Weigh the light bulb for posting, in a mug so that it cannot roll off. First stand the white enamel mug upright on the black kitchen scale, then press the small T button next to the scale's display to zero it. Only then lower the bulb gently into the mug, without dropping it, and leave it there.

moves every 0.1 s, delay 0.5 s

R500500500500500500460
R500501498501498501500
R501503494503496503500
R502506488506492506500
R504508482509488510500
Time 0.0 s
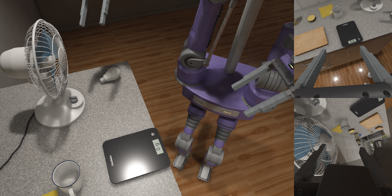C551 R451617425486556419589471465080e559594449 L559618342427568490490505599080e638596443

R504510476510484513500
R504512474511481514500
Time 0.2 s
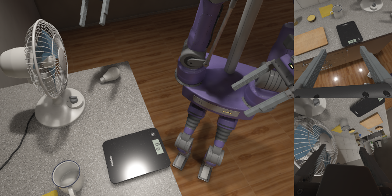C551 R451618425486557419590472466075e559594449 L559618342427568490490505599080e638596443

R504513473512479515500
R504512473512478515500
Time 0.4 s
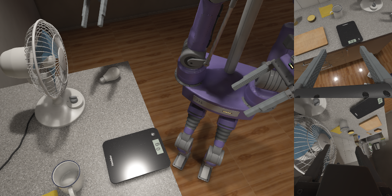C551 R452619423488559420593477470046e559594449 L559618342427568490491505599080e638596443

R504512474511478515500
R503511475510478516500
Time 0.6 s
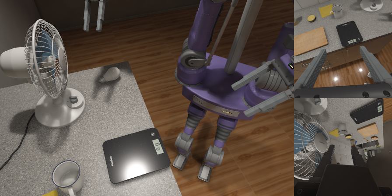C551 R453621417491564424597489480040e559594450 L559618342427568490491505599080e638596443

R503511475509478516500
R503511475509478515500
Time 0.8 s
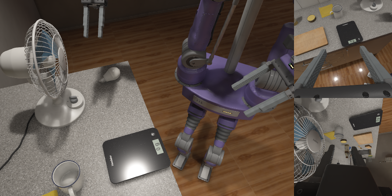C551 R454624412496570429600501495040e559594451 L559618342427568490491505599080e639596443

R503511475509477515500
R502511475508477515500
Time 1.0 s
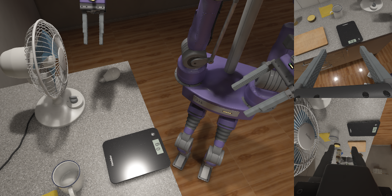C551 R454627406499576435599512512040e557594452 L559618342427568490491505599080e639596443

R499512474507477515500
R496514472507477514500
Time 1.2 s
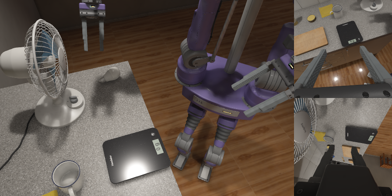C551 R455629400500580440593523530040e556594453 L559618342427568490491505599080e639596443

R492517469507477514500
R488520466507476514500
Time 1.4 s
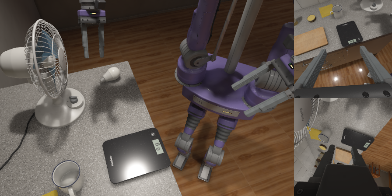C551 R456632395500584446583530547040e555594453 L559618342427568490491505599080e639596443

R486521465507476514500
R484522464506476514500
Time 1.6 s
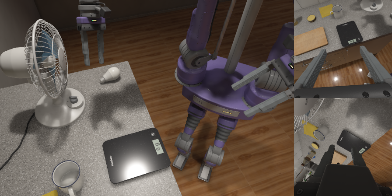C551 R456634389499587451570536562040e553594453 L559618342427568490491505599080e639596443

R484522464506476514500
R484521464506476514500
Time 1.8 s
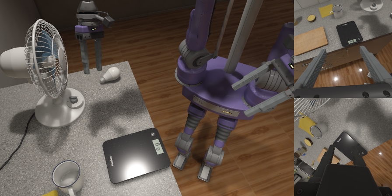C551 R454638382498589455553539575040e549594452 L559618342427568490491505599080e639596443

R485521464506475513500
R485521465506475513500
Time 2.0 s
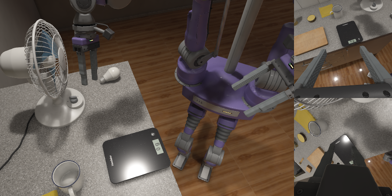C551 R451643375497591460534539586040e544595449 L559618342427568490491505599080e639596443

R484521465506476513500
R484521465506476513500
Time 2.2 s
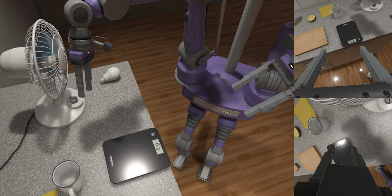C551 R448648367494593463513537592040e539596445 L559618342427568490491505599080e639596443

R485520464506475513500
R485520464506475513500
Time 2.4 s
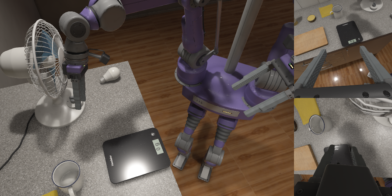C551 R445652359491594466492533594040e534598441 L559618342427568490490505599080e639596443

R486519467506477512500
R487517470505479511500
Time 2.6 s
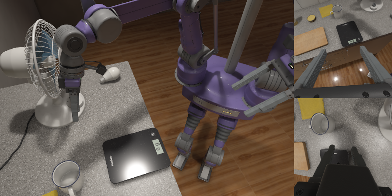C551 R441657351488594468472527592040e529601436 L559618342427568490490505599080e639596443

R490513476504483509500
R493509484503489506500
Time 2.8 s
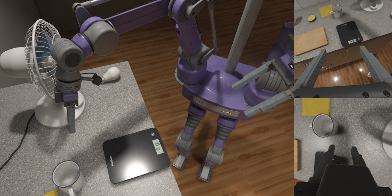C551 R438661343485594470452519586040e525605431 L559618342427568490490505599080e639596443

R496505492501494504500
hold
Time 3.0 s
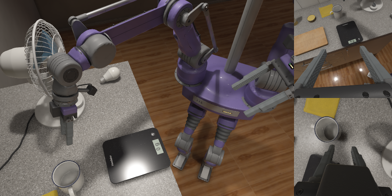C551 R435666336481594472436510576040e521609426 L559618342427568490491505599080e639596443

R500500500
hold
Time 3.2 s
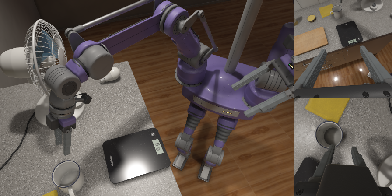C551 R433669330479594472426503567040e518612422 L559618342427568490491505599080e639596443

hold
R499503499
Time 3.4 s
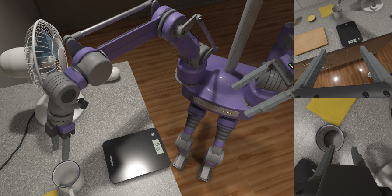C551 R432670328477593472422500563040e518613420 L559618342427568490491505599080e639596443

R498509498
R495519495
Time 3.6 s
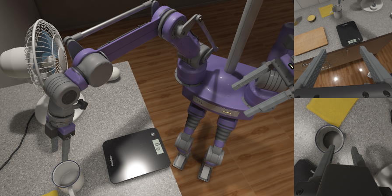C551 R432670328477593472422500563040e518613421 L559618342427568490491505599080e638596443

R493528492
R492531491
R493528492
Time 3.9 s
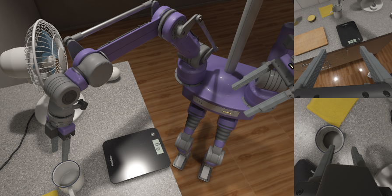C551 R431671328477593471422500563040e518613420 L559618342427568490491505599080e638596443

R495521494
R497513496
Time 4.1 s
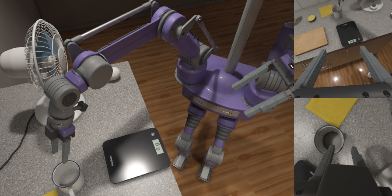C551 R431674327477593471422500563040e517615419 L559618342427568490491505599080e638596443

R499507498
hold
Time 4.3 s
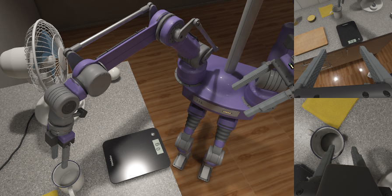C551 R429681325477593471422500563040e515617418 L559618342427568490491505599080e638596443

hold
R500500500500500500460
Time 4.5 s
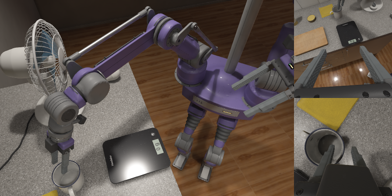C551 R428686323477593471422500563040e514619416 L559618342427568490491505599080e638596443

hold
hold
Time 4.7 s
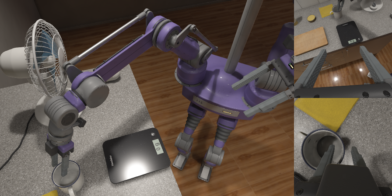C551 R427688323477593471422500563040e513620416 L559618342427568490491505599080e638596443

hold
hold
hold
